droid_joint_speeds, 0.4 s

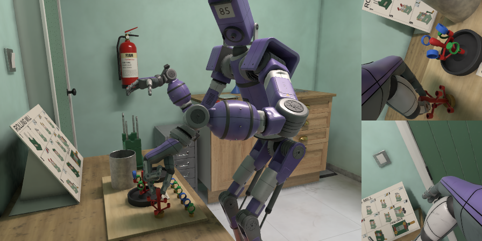R joints 47 5 25 130 40 -88 41, 528 -214 1079, 47 74 -49, 88 -45 16, 96, tips 15 -12 123, 21 106 124, 4 106 125, -13 107 122. L joints 54 58 -23 88 42 -55 -14, 584 463 887, 16 45 -88, -94 34 0, 2, tips 15 -34 124, 16 -58 125, 6 -44 72, -10 -41 63. Torso joints 426. Base. Camera 707 1115 1224, -28 -94 -22, -96 29 -3

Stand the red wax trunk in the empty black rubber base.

[0.00, 0.00, 0.00, 0.00, 0.00, 0.00, 0.00, 0.00, 0.000, 0.000, 0.000, 0.000, 0.000, 0.000, 0.000, 0.000, 0.000, 0.000, 0.000, 0.000, 0.02, 0.02, 0.01, 0.03, 0.02, -0.04, 0.00, 1.00, 0.000, 0.000, 0.000, -0.001, 0.002, -0.002, 0.000, 0.000, -0.007, 0.000, 0.000, -0.007, 0.000, 0.000, 0.000, 0.000]
